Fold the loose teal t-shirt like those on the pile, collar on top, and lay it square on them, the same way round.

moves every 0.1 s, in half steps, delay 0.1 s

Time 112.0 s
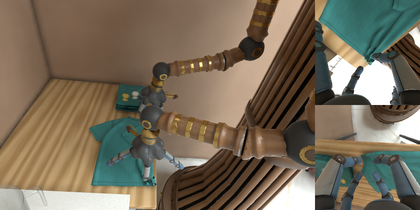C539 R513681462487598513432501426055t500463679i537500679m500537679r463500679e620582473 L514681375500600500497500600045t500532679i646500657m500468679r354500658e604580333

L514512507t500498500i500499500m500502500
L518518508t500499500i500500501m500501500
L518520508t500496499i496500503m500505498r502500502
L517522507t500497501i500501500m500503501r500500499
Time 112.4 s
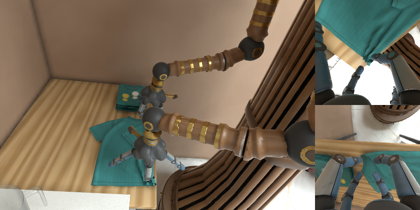C539 R513682462487598513432501426055t500463679i537500679m500537679r463500679e620582473 L517685377500600500497500600040t500530679i646500657m500470678r354500658e604580332

L515526505t500497501
L511526504i505500496m500501502
L507524502t500495498i503500497m500506498r498500498
L504524502t500499500i503500497m500502500r497500497e491502505
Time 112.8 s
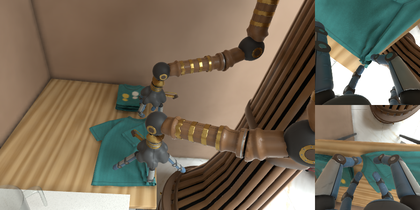C539 R513681462487598513432501426055t500463679i537500679m500537679r463500679e620582473 L519691377500600500497500600033t500526679i644500659m500473679r359500662e604580334

L503522503r497500497
L503518503t500502501i501500499m500498501r497500497
L504514502r497500497
L503508500r497500497
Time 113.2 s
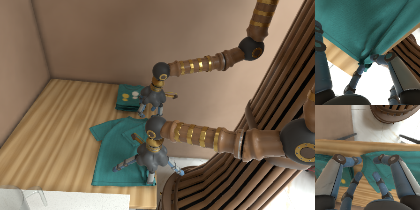C539 R513681462487598513432501426055t500463679i537500679m500537679r463500679e620582473 L519696378500600500497500600031t500525679i646500657m500475679r361500664e603580335

hold
hold
L501506502r494500495
L498512501498502501500
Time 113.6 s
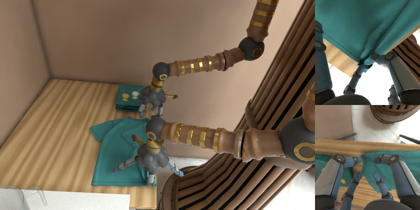C539 R513681462487598513432501426055t500463679i537500679m500537679r463500679e620582473 L519696378500600500497500600032t500526679i646500658m500474679r363500665e603580335

L498510501
L501506502r495500496
Lr495500496
Lr495500496
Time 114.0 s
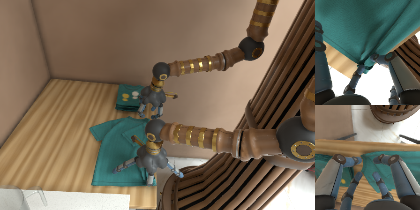C539 R513681462487598513432501426055t500463679i537500679m500537679r463500679e620582473 L519699378500600499497501600032t500526679i646500658m500474679r359500662e602581337

L501500502t500497500m500503500r496500496
Lt500497498m500504498r498500498
Lt500493497i495500504m500510496r501500501
Lt500490495i492500506m500514493r504500504
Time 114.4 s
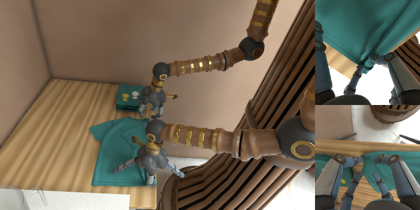C539 R513681462487598513432501426055t500463679i537500679m500537679r463500679e620582473 L519699378500600500497500600026t500523678i646500658m500477678r357500660e602581337

Li492500506m500512494r508500506
Li492500506r509500507
Lt500498499i492500506r508500506
Li492500505r508500505
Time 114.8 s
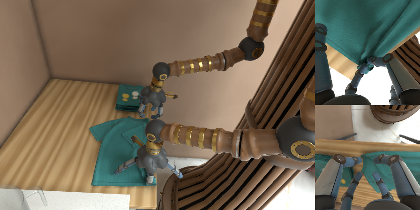C539 R513681462487598513432501426055t500463679i537500679m500537679r463500679e620582473 L519699378500600500497500600005t500514674i636500665m500490672r365500667e602581337

Li492500505m500501500r506500504
Lt500499500i492500505r505500503
Li492500504m500501500r506500503
Lt500498500i492500504r505500502
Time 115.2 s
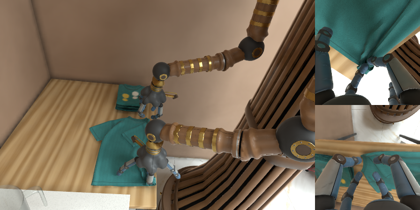C539 R513681462487598513432501426055t500463679i537500679m500537679r463500679e620582473 L519699378500600500497500600003t500514674i626500671m500490672r373500672e602581337

Li493500504m500502500r504500502
Lr505500503
Lt500499500i495500503r506500503
Lt500498499m500502499r504500502
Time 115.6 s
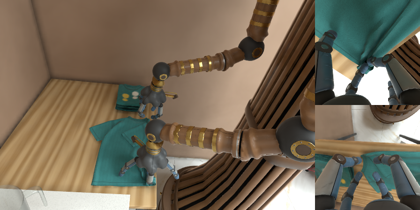C539 R513681462487598513432501426055t500463679i537500679m500537679r463500679e620582473 L519699378500600500497500600001t500512674i619500676m500492672r379500675e602581337

hold
Lr502500500
L500496500
L497490500
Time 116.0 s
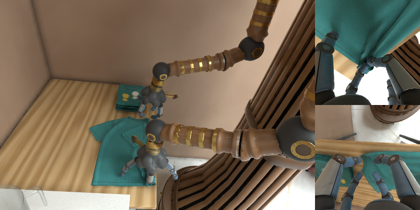C539 R513681462487598513432501426055t500463679i537500679m500537679r463500679e620582473 L519699378500600500497500600000t500512674i616500677m500492672r384500677e602581337

L493484498
L490480498
L490480498
L487480498502498499500
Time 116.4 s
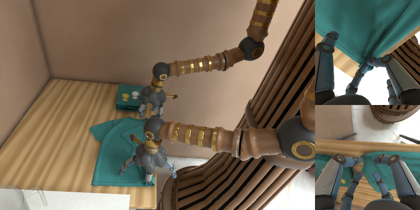C539 R513681462487598513432501426055t500463679i537500679m500537679r463500679e620582473 L517695377500600500498500600000t500512674i616500677m500492672r384500677e602581337

L485484498
L483490499
L482496497
L480498496
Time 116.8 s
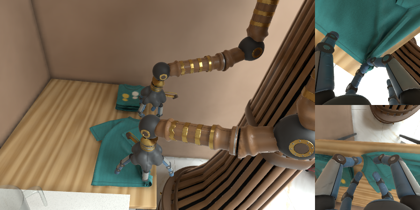C539 R513681462487598513432501426055t500463679i537500679m500537679r463500679e620582473 L513693377500600500497500600000t500512674i616500677m500492672r384500677e601581340

L482500497
L483504499
L483506499
L483508499
